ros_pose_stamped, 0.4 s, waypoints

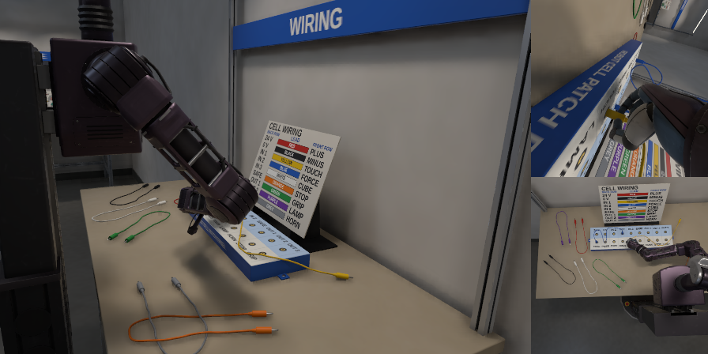R 407 159 64, 88 1 -47, -1 100 0, 1, tips 14 29 89, 15 48 91, 6 38 53, -8 36 47, -18 35 43. Base. Camera -20 -902 481, 45 86 -25, 89 -45 3
pose: {position: {x: 0.4066, y: 0.1594, z: 0.0640}, orientation: {x: -0.003, y: 0.858, z: 0.001, w: 0.514}}
gripper: {position: 0.0013}
thumb: {thumb_x: 0.0143, thumb_y: 0.0290, thumb_z: 0.0892}
index: {index_x: 0.0154, index_y: 0.0481, index_z: 0.0909}
middle: {middle_x: 0.0056, middle_y: 0.0376, middle_z: 0.0525}
ring: {ring_x: -0.0084, ring_y: 0.0364, ring_z: 0.0468}
little: {little_x: -0.0182, little_y: 0.0349, little_z: 0.0426}
base: {forward: 0.0000, left: 0.0000, turn_left: 0.000}

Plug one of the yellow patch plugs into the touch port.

pose: {position: {x: 0.3942, y: 0.1589, z: 0.0728}, orientation: {x: -0.003, y: 0.857, z: 0.001, w: 0.515}}
gripper: {position: 0.0066}
thumb: {thumb_x: 0.0126, thumb_y: 0.0242, thumb_z: 0.0900}
index: {index_x: 0.0143, index_y: 0.0527, index_z: 0.0914}
ring: {ring_x: -0.0085, ring_y: 0.0366, ring_z: 0.0467}
little: {little_x: -0.0179, little_y: 0.0349, little_z: 0.0426}
base: {forward: 0.0000, left: -0.0001, turn_left: 0.000}
